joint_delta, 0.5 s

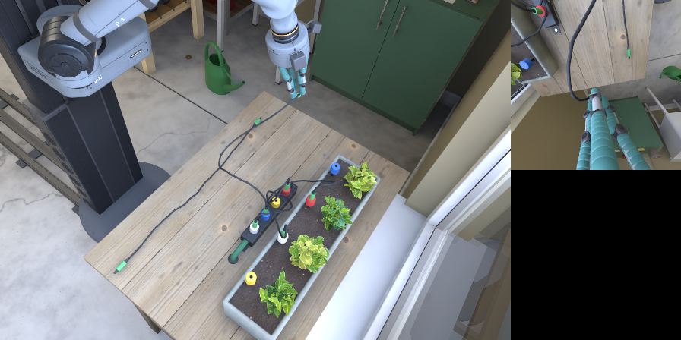R joints 32 -79 47 70 -12 54 93, 556 315 226, 17 22 -96, -87 -43 -25, 15. Torso joints 838. Base. Camera 907 -414 973, -31 48 -82, 80 60 5

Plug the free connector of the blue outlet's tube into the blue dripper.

R485529551482186423510486
